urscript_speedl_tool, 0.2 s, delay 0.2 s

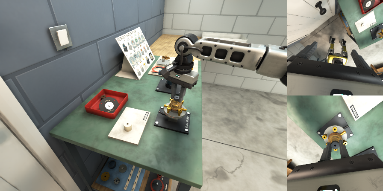R 137 329 442, 0 100 0, -74 0 68, 25. L -267 6 163, 0 100 0, 91 0 42, 110. Base. Head -25 36. Camera 463, 0 59 81, 100 0 0

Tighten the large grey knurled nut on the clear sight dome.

speedl(in_tool([0.000, 0.000, 0.000, -0.01, 0.00, 2.23]), a=5) # right
rq_move(209) # right
speedl(in_tool([0.000, 0.000, 0.000, 0.00, 0.00, 0.00]), a=5) # left
rq_move(0) # left
set_base([0.000, 0.000, 0.00])
set_head([0.00, 0.00])
